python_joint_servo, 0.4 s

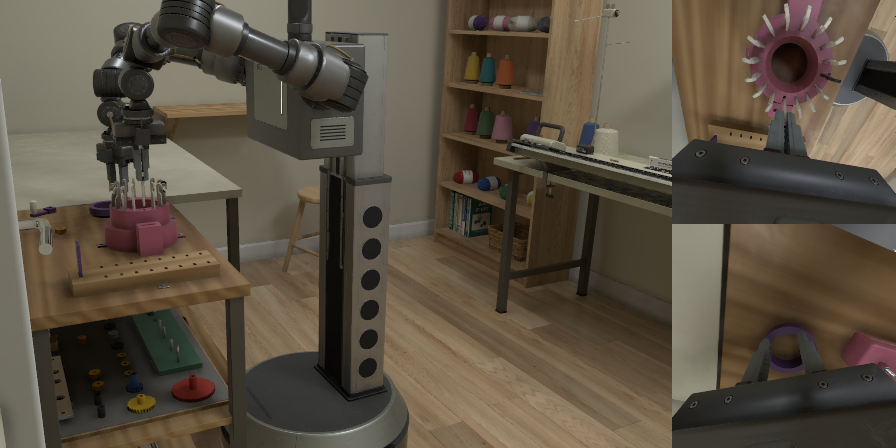R joints 105 42 -122 115 -65 1 132, 467 -305 68, 0 1 -100, -47 88 1, 37. L joints 113 8 -109 105 -69 18 -85, 477 59 178, 0 0 -100, -100 3 0, 3. Torso joints 682. Base. Camera 807 1631 531, -45 -85 -29, -88 47 2
right.servo_j([1.837, 0.729, -2.137, 2.007, -1.136, 0.025, 2.303])
right.gripper.move(0.037)
left.servo_j([1.981, 0.142, -1.905, 1.834, -1.200, 0.322, -1.487])
left.gripper.move(0.003)
torso.move(0.682)
base.move(0.000, 0.000, 0.000)

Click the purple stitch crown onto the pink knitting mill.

right.servo_j([1.797, 0.646, -2.117, 1.858, -1.126, 0.064, 2.253])
left.servo_j([1.982, 0.141, -1.903, 1.837, -1.200, 0.321, -1.483])
left.gripper.move(0.000)
